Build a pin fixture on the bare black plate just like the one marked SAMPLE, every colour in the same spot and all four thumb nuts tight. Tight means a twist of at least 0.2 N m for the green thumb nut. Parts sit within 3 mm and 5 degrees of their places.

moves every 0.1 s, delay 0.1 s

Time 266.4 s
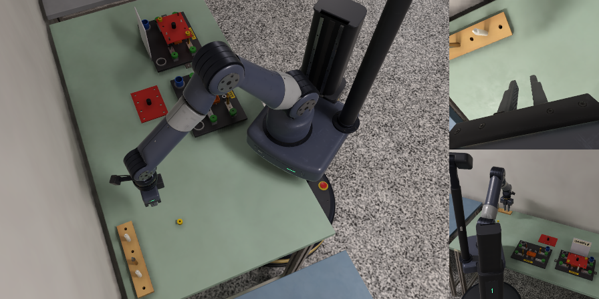C560 R448801379500600501466499594025e500682411

R485501450499498500500
R484501451
R485501452499498501500
R485502453
R488507461500499500500
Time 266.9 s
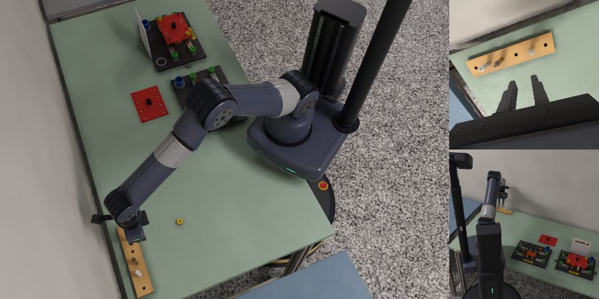C560 R440802351500600500463500593028e496697397

R492512473500499500500
R495509486
hold
hold
R501499501
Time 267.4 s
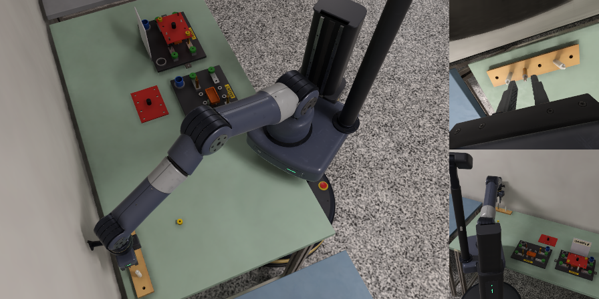C560 R436806338500600501461499592028e493710389

hold
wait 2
R501498501
hold
R501499501
hold
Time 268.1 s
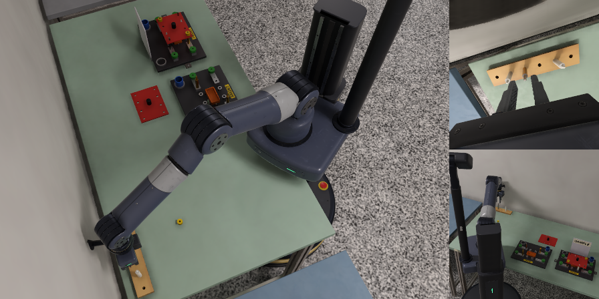C560 R437806338500600500461500592028e493709389

hold
R501508502
R502517503499500499500
R502521502
R501521501500500500492
R500518501
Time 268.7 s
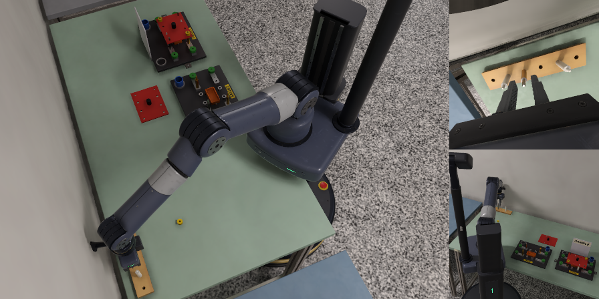C560 R437813338501600500461501592028e492712389

R500513501
R500506501
hold
R501500501
R501500500500500500488
hold
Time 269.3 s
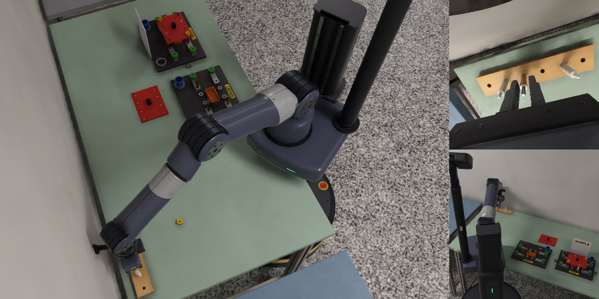C560 R437818339500600500461500592020e491716388

hold
hold
hold
R500499501500500500496
R500499501500500500504
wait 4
R501493501
R501486501
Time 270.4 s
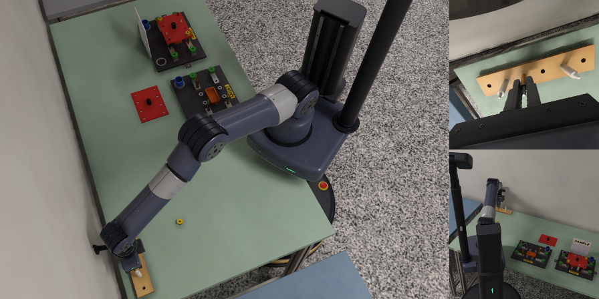C560 R437818338501600500461500592011e491715388

R501479502
R502472505
R506467517500501500500
R511467530
R515476540500502500500
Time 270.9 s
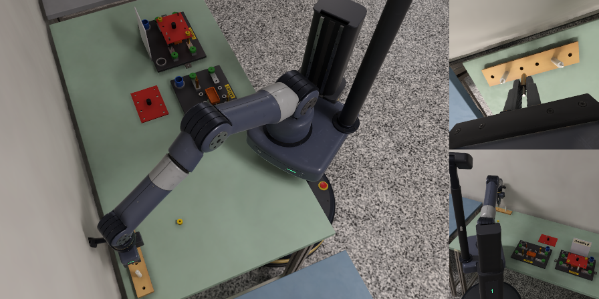C560 R439804343500600500462500592011e495701394

R517488546500503499500
R518494549500503499500
R518495550500503500500
R518496550501503500500
R518497549501503500500
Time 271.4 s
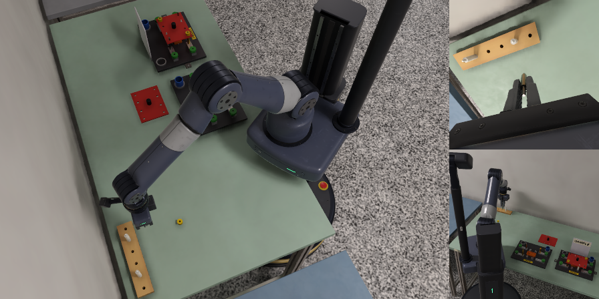C560 R447799369500600499467501594011e501683408

R518497549500503500500
R518496549500502500500
R518496550501503500500
R518496550501503500500
R518497550500503500500
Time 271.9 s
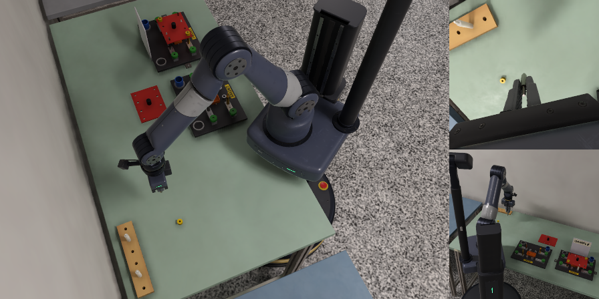C560 R455797393500600499472501596011e506675420

R518497550500503500500
R518496548501502500500
R518496549501502500500
R518497549501503500500
R518497550501503500500
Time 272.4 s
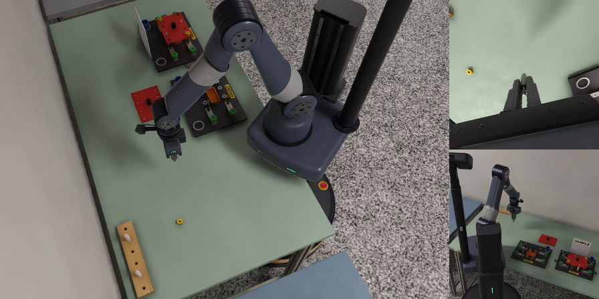C560 R464795421500600499476501597011e513667434

R518496549501503499500
R517496548501503499500
R517497549501503500500
R518497550501503500500
R518496549501503500500
